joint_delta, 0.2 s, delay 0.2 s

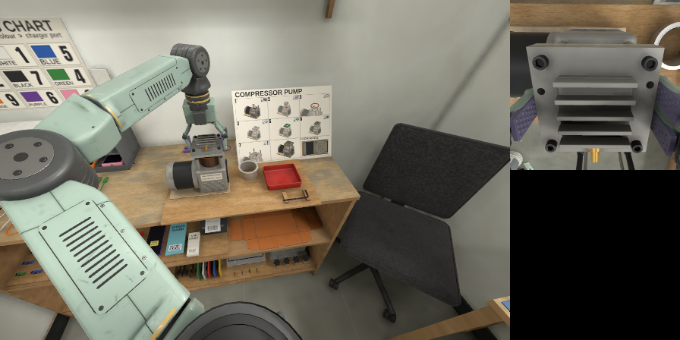R joints -48 112 85 83 69 98 -35, 778 33 186, 0 0 -100, -4 -100 0, 96. Torso joints 617. Base. Head -11 42. Camera 238 -16 553, 72 -15 -67, -20 -98 0

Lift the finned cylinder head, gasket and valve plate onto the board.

R502509493491493510502490
